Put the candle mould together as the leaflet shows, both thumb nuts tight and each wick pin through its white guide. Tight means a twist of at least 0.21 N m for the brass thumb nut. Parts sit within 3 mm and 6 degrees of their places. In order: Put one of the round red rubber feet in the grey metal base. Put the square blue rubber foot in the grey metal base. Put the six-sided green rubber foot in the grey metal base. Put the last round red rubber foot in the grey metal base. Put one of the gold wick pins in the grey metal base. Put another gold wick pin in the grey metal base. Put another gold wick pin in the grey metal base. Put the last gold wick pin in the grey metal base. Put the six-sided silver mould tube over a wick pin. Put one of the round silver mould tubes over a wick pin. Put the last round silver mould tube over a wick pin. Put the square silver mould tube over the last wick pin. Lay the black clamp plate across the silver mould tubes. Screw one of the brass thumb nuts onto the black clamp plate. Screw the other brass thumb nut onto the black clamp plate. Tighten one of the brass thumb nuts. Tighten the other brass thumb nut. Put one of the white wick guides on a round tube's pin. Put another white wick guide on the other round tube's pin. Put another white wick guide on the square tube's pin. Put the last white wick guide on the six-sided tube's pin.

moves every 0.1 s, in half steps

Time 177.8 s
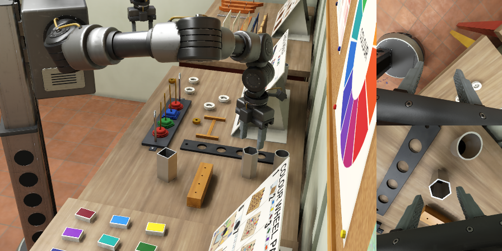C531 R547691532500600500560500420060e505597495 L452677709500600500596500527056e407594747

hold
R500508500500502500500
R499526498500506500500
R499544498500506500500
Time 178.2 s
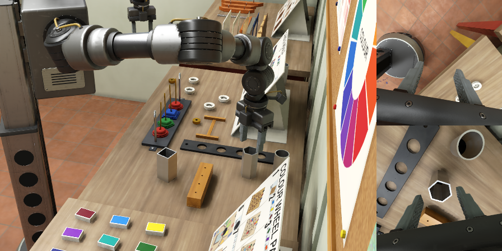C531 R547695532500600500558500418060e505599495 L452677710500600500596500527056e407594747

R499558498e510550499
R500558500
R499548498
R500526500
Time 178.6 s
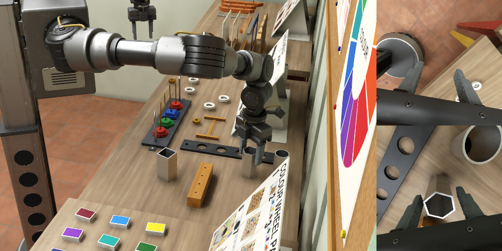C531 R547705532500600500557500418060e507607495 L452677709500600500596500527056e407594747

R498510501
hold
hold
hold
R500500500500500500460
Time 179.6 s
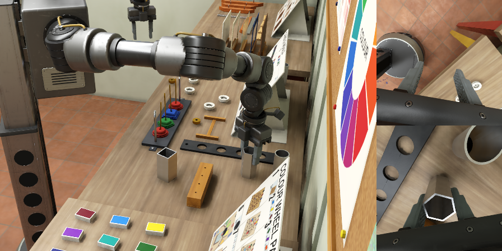C531 R547706532500600500557500418043e507608495 L452677709500600500596500527056e407594747

R498488501500500500490
R495466504
R482448518
R461440540500498500500
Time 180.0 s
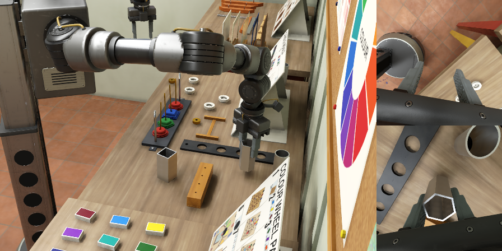C531 R545699534500600500557500418043e506605494 L452677709500600500596500527056e407594747

R439442563500494500500
R421448581500492500500
R413452589501492502500e506464536
R410454594501494502500e509462547
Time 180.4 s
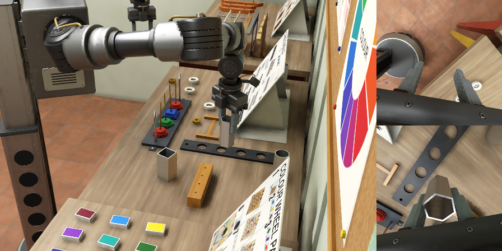C531 R529688551501600500562500421043e506597497 L452677709500600500596500527056e407594747

R410454592501494502500e509456560
R408454593501492502500e505442576
R410454592501492502500e501440585
R408454593501492502500
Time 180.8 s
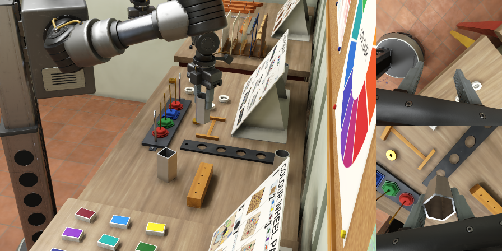C531 R510678571501600500566500425043e507586512 L452677709500600500596500527056e407594747

R408452595501492502500
R410454592501494502500
R411460590500494500500
R414468587500492500500
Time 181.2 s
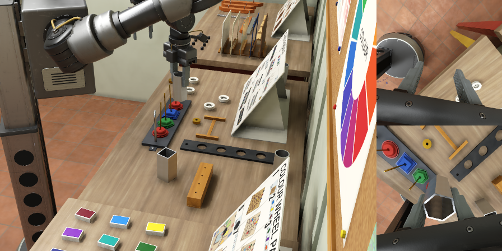C531 R491669589501600500569499428043e506578532 L452677709500600500596500527056e407594747

R424478578501492502500e481472593
R444492558e483484571
R468500532501498502500
R489502512
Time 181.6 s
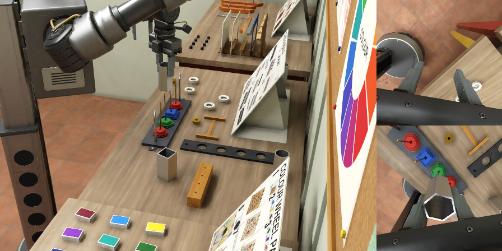C531 R481667600500600500572500430043e503574547 L452677710500600500596500527056e407594747

R498500501
hold
hold
R499520502
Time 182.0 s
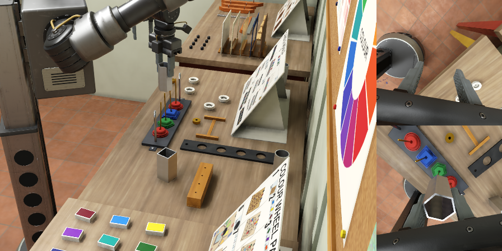C531 R481668600500600500572500430043e503574547 L452677709500600500596500527056e407594747

R501546502
R502570499
R502582499500502500500
R500590500
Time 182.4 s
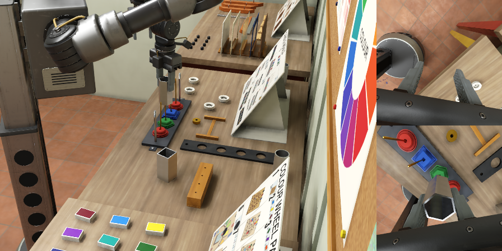C531 R481683600500600500571500430043e507585552 L452677709500600500596500527056e407594747

R498588501e518568526
R500574500e512556520
R499560498
R499542498
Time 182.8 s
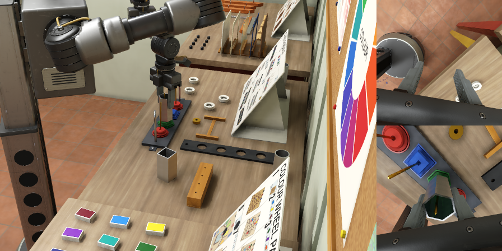C531 R481698600500600500571500430043e510598556 L452677710500600500596500527056e407594747

R499528498
R500514500
hold
hold
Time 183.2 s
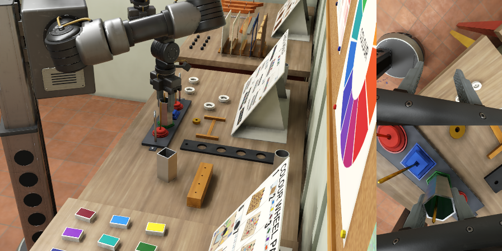C531 R481701600500600500571500430043e511601557 L452677709500600500596500527056e407594747

hold
R500500500500500500517
hold
hold
hold
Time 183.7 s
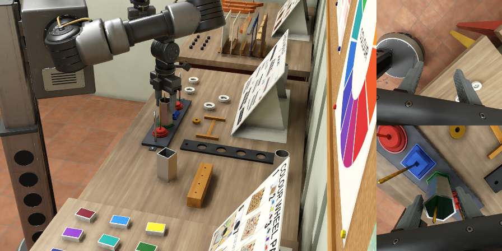C531 R481701600500600500571500430060e510601557 L452677710500600500596500527056e407594747

hold
hold
R500490500
R500468500
R500440500
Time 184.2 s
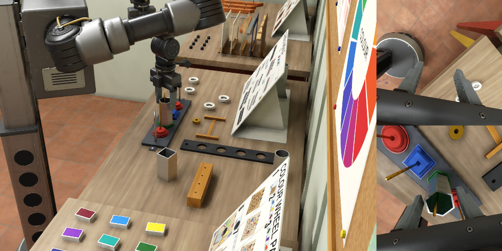C531 R481697600500600500571500430060e510599557 L452677710500600500596500527056e407594747

R498414499
R505408495
R518424484500498500500
R539454468500494500500e496460441
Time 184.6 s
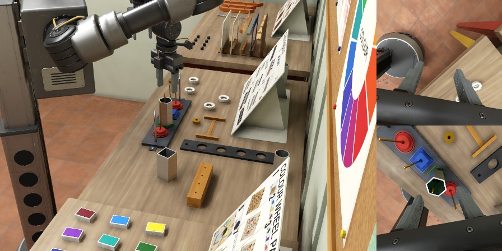C531 R483679598501600500572500430060e508585550 L452677710500600500596500527056e407594747

R564484449500490500500e505484424
R585504432498488501500e512506409
R597514423498486501500e512518401
R600516420500486500500e506520403
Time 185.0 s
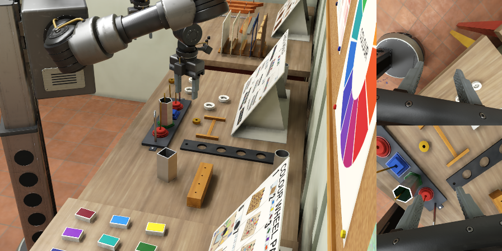C531 R501680584500600500578500437060e509585532 L452677709500600500596500527056e407594747

R602514419500486500500e501518408
R602514419500486500500e497516422
R600516420500486500500
R600516420499486498500
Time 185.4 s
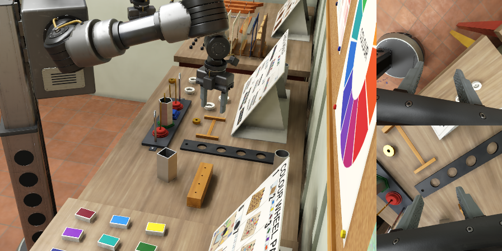C531 R523684567499600500584501446060e509589514 L452677710500600500596500527056e407594747

R600516420499486498500
R600514422499486498500
R600514422499486498500
R602514421499486498500
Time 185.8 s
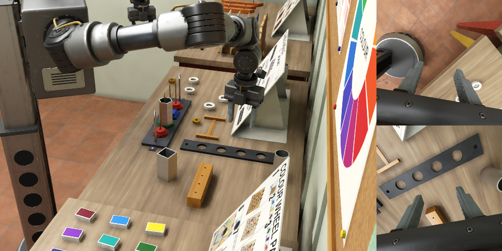C531 R544687550499600500589501454060e508593506 L452677709500600500596500527056e407594747

R602514421499486498500e508528500
R597514425499486498500e512530511
R594514428499486498500e515538523
R579510440499488498500e516534533
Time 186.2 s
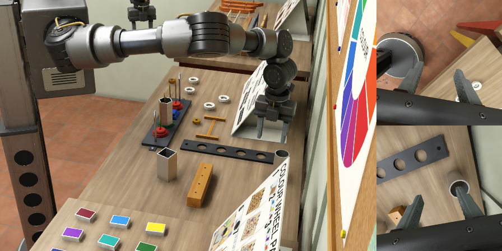C531 R564690533500600500593501464060e510599508 L452677709500600500596500527056e407594747

R557506459499492498500
R535502478499494498500
hold
hold
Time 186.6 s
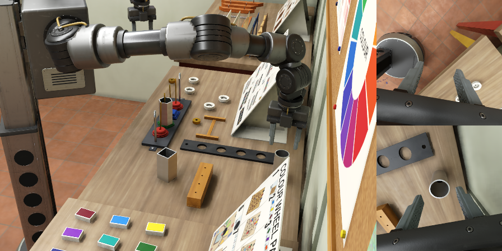C531 R570691529500600500594500467060e512603513 L452677710500600500596500527056e407594747

R501500502
hold
hold
hold
R500518500
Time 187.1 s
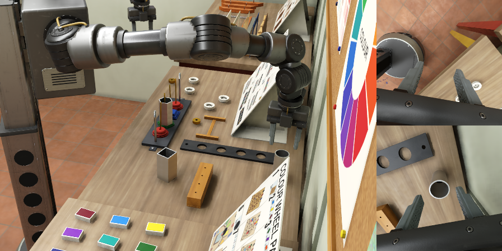C531 R571691529500600500594500467060e512603513 L452677710500600500596500527056e407594747

R500538500e505536496
R499556498
R499562498
R500554500
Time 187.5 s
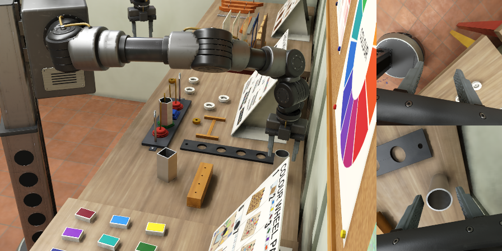C531 R571703529500600500594500467060e513611514 L452677709500600500596500527056e407594747

R501536502
R500516500
hold
R499500498
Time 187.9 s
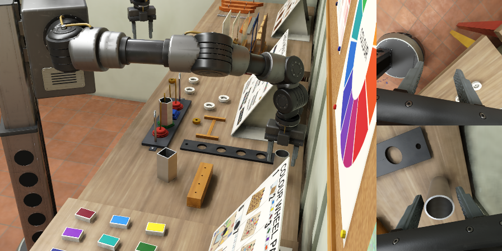C531 R571706529500600500594500467060e514614514 L452677710500600500596500527056e407594747

hold
R500500500500500500460
R500500500500500500460
R498500501500500500460
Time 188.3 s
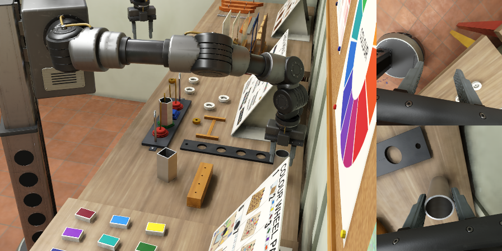C531 R571706529500600500594500467042e514614514 L452677710500600500596500527056e407594747

R498500501500500500460
R500496500500500500490
R499478502500500500490
R490458507500500500490
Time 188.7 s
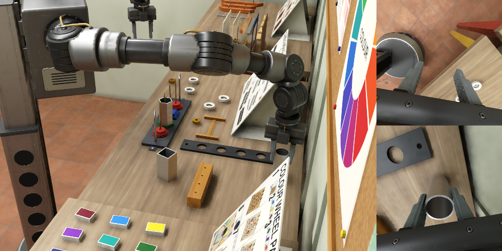C531 R570703529500600500594500467042e514613514 L452677709500600500596500527056e407594747

R466444520500502500500
R439442534
R414446549
R397454560
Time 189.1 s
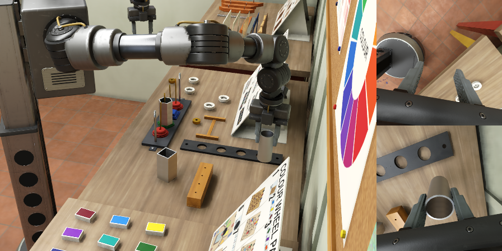C531 R556692537501600500594499466042e510604504 L452677709500600500596500527056e407594747

R390458566501502502500e481460468
R390460566e484452488
R386460568e490458501
R387460565e491454513
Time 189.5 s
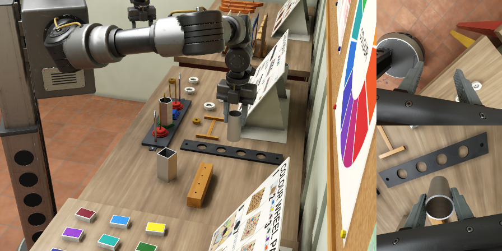C531 R533683551501600500594499465042e507595500 L452677710500600500596500527056e407594747

R386460566501502502500e491444527
R386458568
R388458567
R388460567499502502500
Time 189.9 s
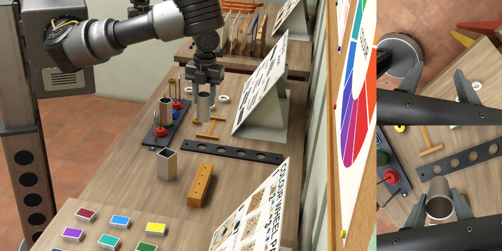C531 R509674565501600500593499464042e505585507 L452677710500600500596500527056e407594747

R386460568
R388462567501502502500e495452576
R391470564e490456584
R397480560e490464590
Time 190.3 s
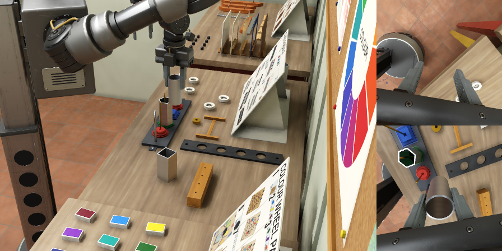C531 R486667579502600500593499463042e504575523 L452677709500600500596500527056e407594747

R418492548e493478579
R443500535e495486557
R469502517
R491502505501502502500
